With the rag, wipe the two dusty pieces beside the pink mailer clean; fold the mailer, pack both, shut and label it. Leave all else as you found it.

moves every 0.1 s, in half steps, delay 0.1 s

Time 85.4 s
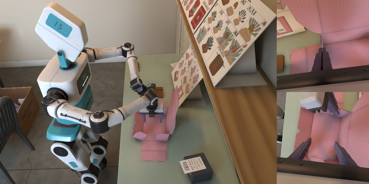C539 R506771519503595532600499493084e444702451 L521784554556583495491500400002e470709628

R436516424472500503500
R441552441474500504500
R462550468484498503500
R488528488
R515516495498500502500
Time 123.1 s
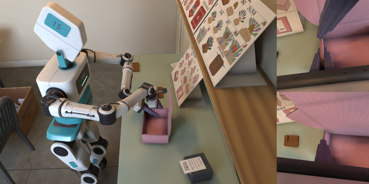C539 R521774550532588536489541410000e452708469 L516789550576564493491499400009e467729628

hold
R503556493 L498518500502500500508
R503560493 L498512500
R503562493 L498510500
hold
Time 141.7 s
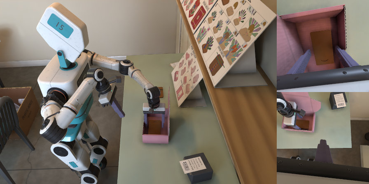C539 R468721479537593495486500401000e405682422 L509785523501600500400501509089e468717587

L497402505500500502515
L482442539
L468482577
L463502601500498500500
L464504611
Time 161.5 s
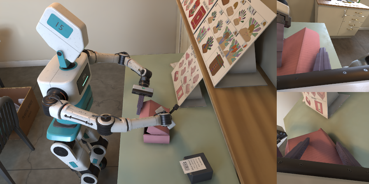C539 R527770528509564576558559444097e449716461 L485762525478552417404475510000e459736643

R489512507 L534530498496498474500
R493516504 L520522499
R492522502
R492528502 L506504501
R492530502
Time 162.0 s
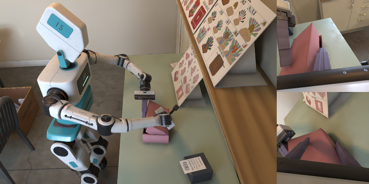C539 R526772529508563577557560444096e449717461 L493772524492553415400500509000e457739644

R490532502
R490534502
R490534502
R490532502
hold
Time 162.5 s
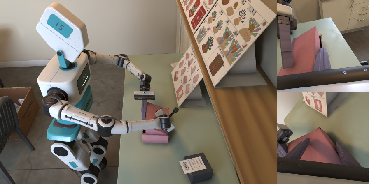C539 R526775529508562578557561445097e449719461 L493772524492553416400500509000e457739644

hold
hold
R495528497492500502500 L488492503e499488513
R499532494492502502500 L470484505502498498500
R499528496 L479472507510500498500
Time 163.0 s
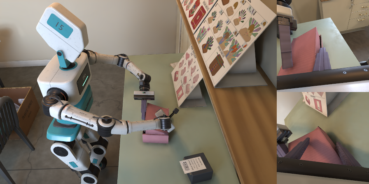C539 R526776529508562578556561445096e449720462 L491772524492553415400500509000e456738645

R502516498 L496464509516502500500
R502516498 L521476510518502500500
R502516498 L537496508520504499500
L546508506520504499500
L544516504518502498500
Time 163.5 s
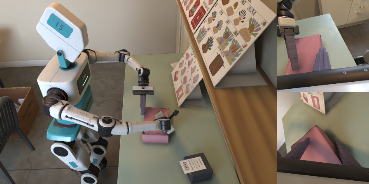C539 R526779529508563577556561444097e449721463 L491766527493563422400500510000e461730643

L527526502
R503508497 L509532502504500499500
R512496497 L502534502
R518474496 L502532502
R515438476 L500522500
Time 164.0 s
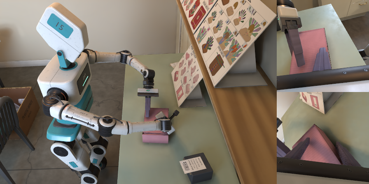C539 R527780528508564577556561443096e449721464 L498771527492571430401500511000e464729638

R507416457
R503442467 L500508500
R502482489
hold
hold
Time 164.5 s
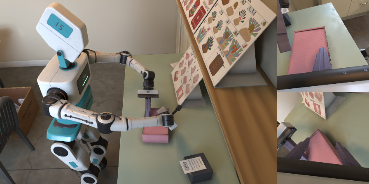C539 R529766522508564576556560443096e449714462 L499774527492570429401501511000e463730638

hold
R500502500
R498480484500500500460e495482487 L500492500
R496442456500500500460 L500464500
R495438425509514502460 L500444518504500499500
R496476400522540505500 L503450557510500498500
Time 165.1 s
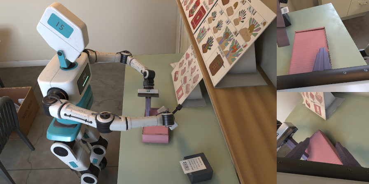C539 R529760517508564576556560443096e448710459 L499771527492571430401500511000e464728638

R497508386530556507460 L506460581514500499500
R497516380534562507472 L506462589516500500500
R499514379534564507500e395528407 L506462591518500500500
R499514379535564509500 L507462593518500498500
R499516377535562509500 L507462593516502498500
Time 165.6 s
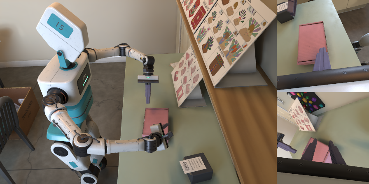C539 R528759486545545577521578442033e424716428 L500759548494580440401500510000e461718649

R499516377534562507500 L506462591516502498500
R499516379532564507500 L504470573514500499500
R499518379532564507500 L500484537508500500500
R507522386534564507500
R520534399534564507500
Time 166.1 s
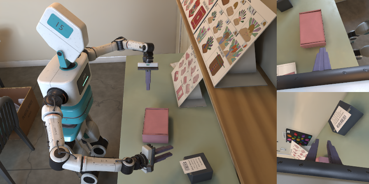C539 R528763452583529548486594469030e400722417 L501750569495586450401501511000e456712657

R522536427526550506500
R511522467511526504500
hold
R502500502500500500500
hold
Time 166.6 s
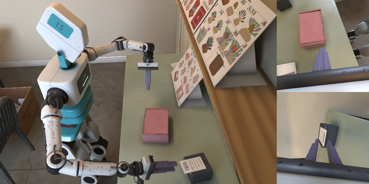C539 R531769436594526521475597494030e396729418 L501750569495587450401500511000e457712656

R500500500
R507502503
R524510505
R537516508
R541516509
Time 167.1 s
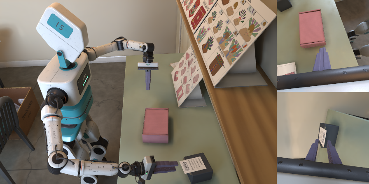C539 R532770437594526522475597494030e398730419 L501750568495587450401500511000e457712656

R537510508
R526506506 L500500500
R515504503
hold
hold
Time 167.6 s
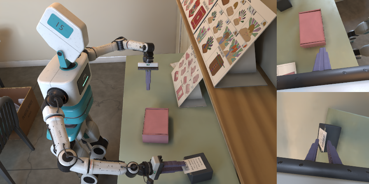C539 R542773439594526522475597494030e407732423 L502750569495587450401500511000e457712656

R500500500500500500470
R500500500
hold
hold
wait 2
R498504500
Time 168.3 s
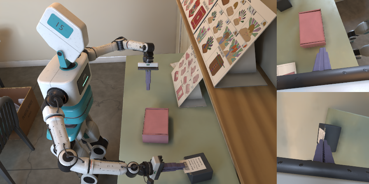C539 R542772439594525522475597494000e407732423 L501750568495587450401500511000e457712656

R500484500
R502458502
R502432502
R498424498
R491432496
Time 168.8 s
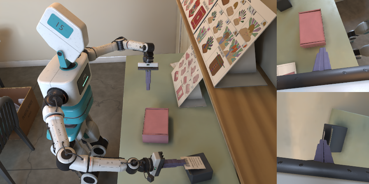C539 R542766439594526522475597494000e407725421 L502751568495587450401500511000e457712656

R485444495
R489466496
hold
hold
hold
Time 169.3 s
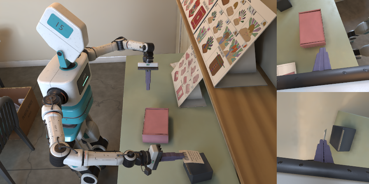C539 R540752438594526521475597494000e404714418 L501750569495587450401500511000e457712656

hold
hold
R485488540501508494500 L518510461504500501540e525492464
R467474581501516485500 L535522420510500500540
R460474593500518482500 L541526402512500497540
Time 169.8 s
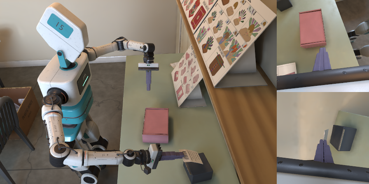C539 R539751442595524520476597495000e403716417 L503751565495587451401500511000e459711653

R459476598501520479500 L544528398512500497540
R456480606501520479500 L546528395512498497521
R455490607501520479500 L546528395512498497500
R455498607501520479500 L532520425
R455502607501520479500e549584563 L513508468503500497500
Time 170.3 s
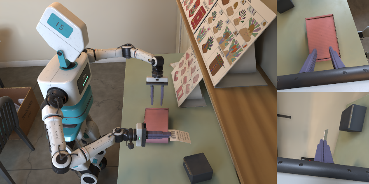C539 R526746470600506501494600498000e401735422 L515759537495592461401499511045e472709621

R453506609502516491500e552572566
R455512609502508510500e552554566
R456522604503504522500e550542567
R458530602502502526500e551536572
R463542599502500528500 L500500500
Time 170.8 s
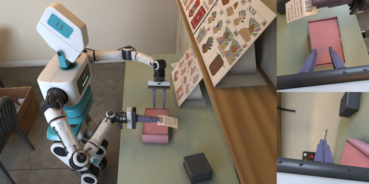C539 R514748500599507489494600501000e415752439 L517760533496593463401500511045e472709616

R469552591502498528500
R479542560502500520500
R491516523
hold
R502500498500498500500
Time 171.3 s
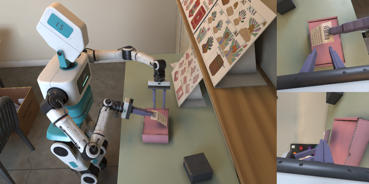C539 R506758519596526489474597503000e423760456 L517760533496593463401500511045e472709616

hold
hold
R496504501
R492512502
R488520503
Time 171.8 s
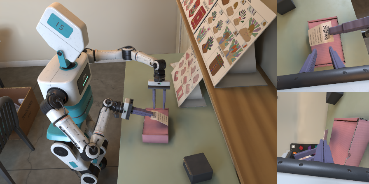C539 R506758519596526490474597503000e423760455 L517760533496593463401500511045e472709616

R484526502
R482528502
R482528502
R484528502 L499508480
R488526501 L499518449
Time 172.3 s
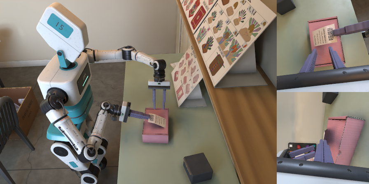C539 R502765519596526490474597503000e418763455 L517760533496593463401500511045e472709616

R492522500 L499526433500498500500
R494520499 L499530434
R496514501e499498494 L499544449
R498506500 L497558468
L496554484
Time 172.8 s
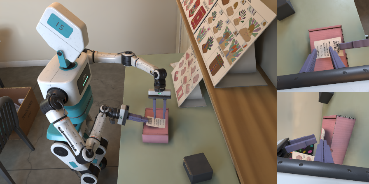C539 R499771519596526490474597503000e416764454 L516766519496593463401500510045e472711601

R500500500500500500513 L499536494
L500526500
hold
L500520500
L500520500
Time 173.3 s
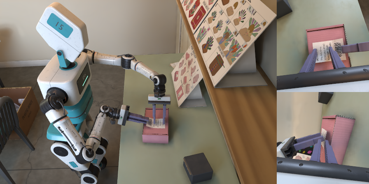C539 R500771519596526490474596503013e416764454 L516774516496593462401500510044e471715600

R474492504
R444482505500498500531
R452474480500490500500 L500500500
R486470446500480500500 L498476500
R504468427500474500500 L476466501
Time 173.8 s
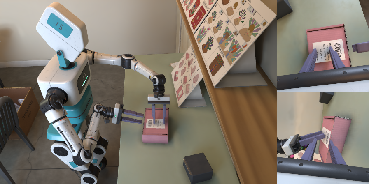C539 R491767519596526493474597502044e412764450 L516774516497593463401501510045e471715600

R504466427500472500500 L444476507
R504466429500472500500 L448502508
R506466427500472500500 L478524503
R505468425500472500500 L496532499
R504468427500472500500 L500532500
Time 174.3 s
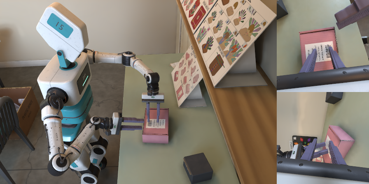C539 R492758498595526518474597495044e393735419 L507772517497593463401500510045e472714607

R501476451500480500500 L500522502
R500492482
R503502497500498500500 L500492502
L500460502
L497432521
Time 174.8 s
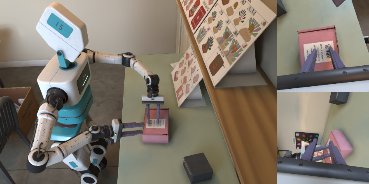C539 R492753488591526532475597492044e380719414 L507775517497593462401501510045e472715607

L490426554
L490430572
L490432574
L488434573
L486432573
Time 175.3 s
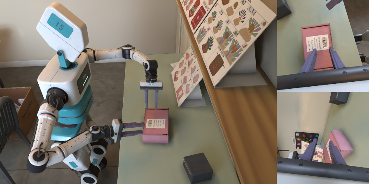C539 R492753488591526532475597491044e380719414 L505755531497593462400501510045e472707621

L488432573
L490434572
L491454551
L496482519
hold
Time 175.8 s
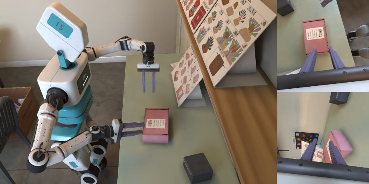C539 R492753488591526532476597491044e380719414 L502738549497593462400501510045e468701635

hold
hold
hold
L500500500
hold
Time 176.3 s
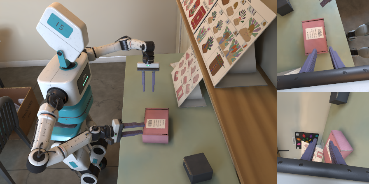C539 R492753488591526532475597491044e380719414 L502738549496593463401500510045e468700635

hold
hold
hold
hold
hold
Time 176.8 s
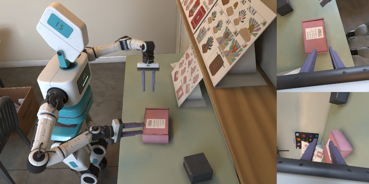C539 R492753488591526532475597491044e380719414 L502738549496593463401500510045e468700635

done
